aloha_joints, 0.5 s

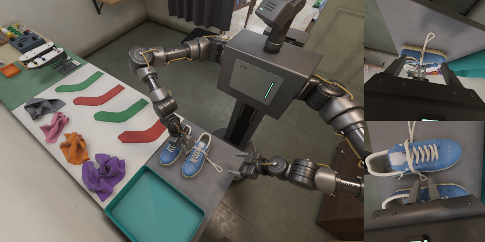R joints 102 29 -119 111 -46 9 -110, 476 -126 93, -6 33 -94, 98 19 0, 20. L joints 90 53 -110 133 -30 -8 -102, 407 127 128, 12 -70 -70, 99 16 1, 88. Torso joints 719. Base. Camera 767 147 920, -41 -39 -83, -65 76 -4
[1.564, 0.927, -1.912, 2.320, -0.517, -0.138, -1.777, 0.80, 1.776, 0.508, -2.077, 1.932, -0.804, 0.153, -1.923, 0.19, 0.719, 0.000, 0.000, 0.000]

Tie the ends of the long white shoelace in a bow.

[1.820, 0.998, -1.842, 2.432, -0.648, 0.028, -1.540, 1.00, 1.922, 0.588, -2.052, 1.978, -0.867, 0.287, -1.913, 0.55, 0.720, 0.000, 0.000, 0.000]
